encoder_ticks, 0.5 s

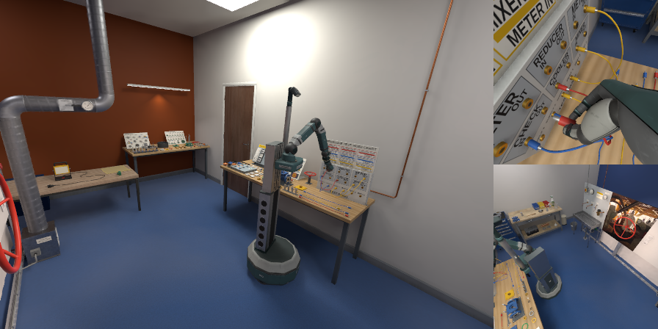R joints -57 41 113 0 90, 339 491 1070, -30 64 -71, 82 -21 -54, 2, tips 15 35 124, 16 59 126, 7 45 63. Torso joints 855. Base. Camera 608 -1786 1711, -47 84 -28, 86 50 5
1400,2509,3328,2044,3076,2,15,35,124,16,59,126,7,45,63,855,0,0,2048

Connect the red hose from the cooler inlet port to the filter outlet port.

1390,2569,3222,2093,3094,0,18,52,118,19,41,119,7,45,63,855,0,0,2048
